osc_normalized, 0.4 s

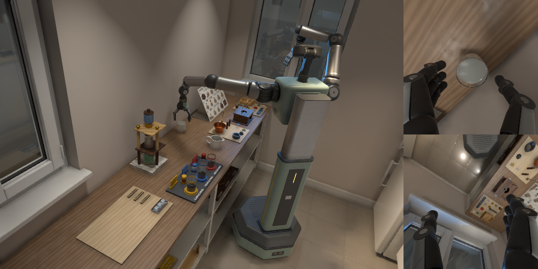R 525 -193 562, 0 0 -100, 0 100 0, 126, tips 0 -75 145, 23 74 147, 0 74 147, -23 74 147. L 465 690 114, -6 0 -100, 3 100 0, 95, tips 0 57 145, 23 -54 147, 0 -55 147, -23 -55 147. Base. Camera -1521 1024 1198, 83 -21 -52, -19 -98 9

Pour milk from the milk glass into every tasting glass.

[0.000, 0.000, 0.000, 0.000, 0.000, 0.000, -1.00, 0.000, 0.000, 0.000, 0.000, 0.000, 0.000, 0.000, 0.000, 0.000, 0.000, 0.000, 0.000, 0.011, 0.010, -0.186, 0.000, 0.000, 0.000, -0.50, 0.000, 0.000, 0.000, 0.000, 0.000, 0.000, 0.000, 0.000, 0.000, 0.000, 0.000, 0.000, 0.000, 0.000, 0.000]
